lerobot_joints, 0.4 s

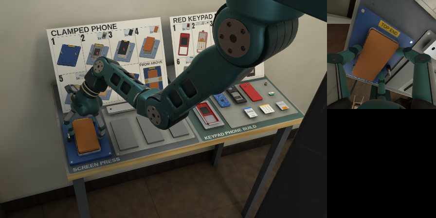R joints 1 25 66 38 -76 108, 545 60 21, 0 0 -100, -40 -92 0, 87, tips 0 -60 152, 41 24 152, -42 24 153. Torso joints 776. Base. Camera -151 439 818, 51 -54 -67, -68 -73 7
{"j1.pos": 0.7, "j2.pos": 24.6, "j3.pos": 66.4, "j4.pos": 37.5, "j5.pos": -76.4, "j6.pos": 108.5, "grip.pos": 59, "thumb_x.pos": 0.0, "thumb_y.pos": -60.4, "thumb_z.pos": 152.5, "index_x.pos": 40.8, "index_y.pos": 23.5, "index_z.pos": 152.5, "middle_x.pos": -42.0, "middle_y.pos": 24.3, "middle_z.pos": 152.6, "t1.pos": 776.3, "forward.pos": 0.0, "left.pos": 0.0, "turn_left.pos": 0.0}

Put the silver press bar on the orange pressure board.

{"j1.pos": 0.6, "j2.pos": 24.6, "j3.pos": 66.4, "j4.pos": 37.5, "j5.pos": -76.4, "j6.pos": 108.5, "grip.pos": 73, "thumb_x.pos": 0.0, "thumb_y.pos": -63.4, "thumb_z.pos": 152.5, "index_x.pos": 52.8, "index_y.pos": 30.6, "index_z.pos": 152.5, "middle_x.pos": -53.1, "middle_y.pos": 30.3, "middle_z.pos": 152.6, "t1.pos": 776.3, "forward.pos": 0.0, "left.pos": 0.0, "turn_left.pos": 0.0}
